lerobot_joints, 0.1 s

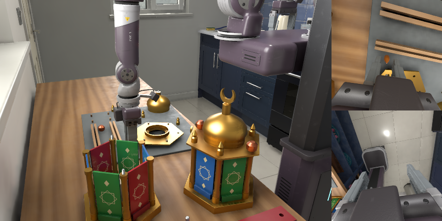R joints 13 0 24 122 0 34 -13, 330 -248 328, 0 0 -100, 0 -100 0, 94. L joints 77 46 45 86 0 3 11, 133 504 46, 0 0 -100, 100 -4 0, 29. Torso joints 862. Base. Camera -602 691 464, 85 -36 -39, -39 -92 0
{"right_j1.pos": 12.6, "right_j2.pos": -0.4, "right_j3.pos": 24.2, "right_j4.pos": 121.8, "right_j5.pos": 0.1, "right_j6.pos": 34.4, "right_j7.pos": -12.6, "right_grip.pos": 100, "left_j1.pos": 76.9, "left_j2.pos": 46.1, "left_j3.pos": 45.0, "left_j4.pos": 85.6, "left_j5.pos": -0.2, "left_j6.pos": 3.2, "left_j7.pos": 11.1, "left_grip.pos": 31, "t1.pos": 862.2, "forward.pos": 0.0, "left.pos": 0.0, "turn_left.pos": 0.0}

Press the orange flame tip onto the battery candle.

{"right_j1.pos": 12.6, "right_j2.pos": -0.4, "right_j3.pos": 24.2, "right_j4.pos": 121.8, "right_j5.pos": 0.0, "right_j6.pos": 34.4, "right_j7.pos": -12.6, "right_grip.pos": 100, "left_j1.pos": 76.9, "left_j2.pos": 49.5, "left_j3.pos": 45.2, "left_j4.pos": 83.0, "left_j5.pos": -0.3, "left_j6.pos": 2.1, "left_j7.pos": 11.2, "left_grip.pos": 31, "t1.pos": 862.2, "forward.pos": 0.0, "left.pos": -0.1, "turn_left.pos": 0.0}
